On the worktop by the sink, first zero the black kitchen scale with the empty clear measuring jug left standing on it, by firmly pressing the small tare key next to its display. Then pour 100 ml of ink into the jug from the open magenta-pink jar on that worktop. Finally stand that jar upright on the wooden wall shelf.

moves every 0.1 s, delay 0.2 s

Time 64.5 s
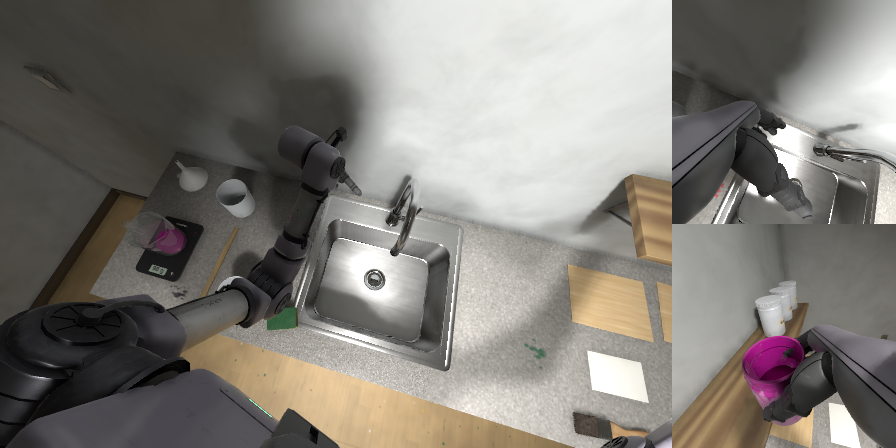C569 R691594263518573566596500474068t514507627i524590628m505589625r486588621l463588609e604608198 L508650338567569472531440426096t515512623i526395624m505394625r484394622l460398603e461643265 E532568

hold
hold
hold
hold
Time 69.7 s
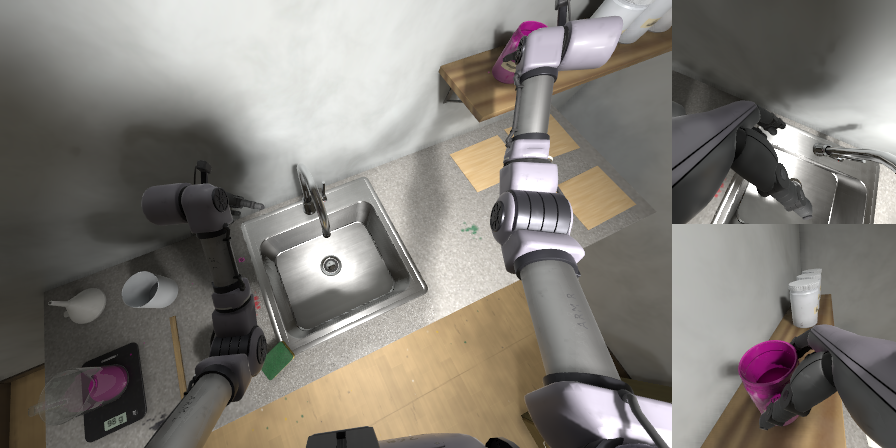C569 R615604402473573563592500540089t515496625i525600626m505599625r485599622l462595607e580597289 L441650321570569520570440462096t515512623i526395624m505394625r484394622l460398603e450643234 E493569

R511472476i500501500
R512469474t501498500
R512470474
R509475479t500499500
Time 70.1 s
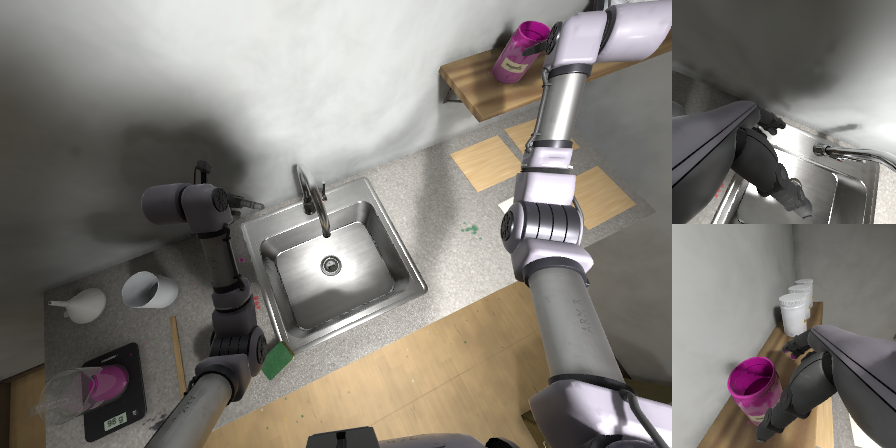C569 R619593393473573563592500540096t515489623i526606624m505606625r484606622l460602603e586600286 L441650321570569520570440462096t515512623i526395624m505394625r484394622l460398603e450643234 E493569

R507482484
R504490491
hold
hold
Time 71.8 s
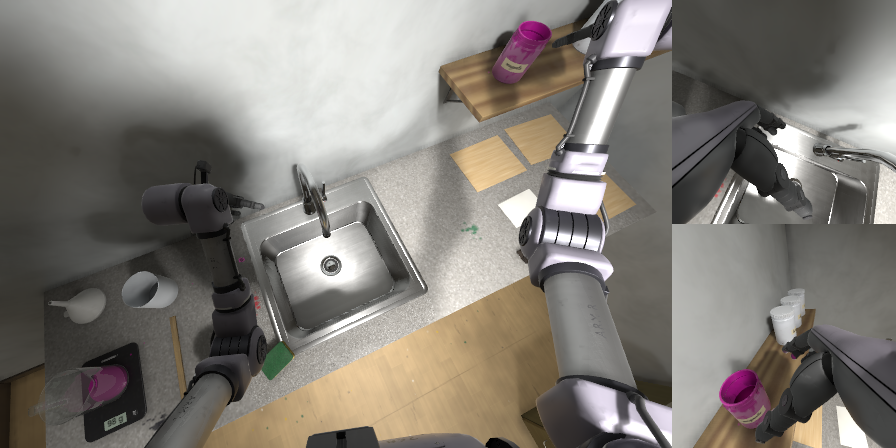C569 R623583384472573563591500540096t515488623i526606624m505606625r484606622l460602603e593600283 L441650321570569520570440462096t515512623i526395624m505394625r484394622l460398603e450643234 E493569

done
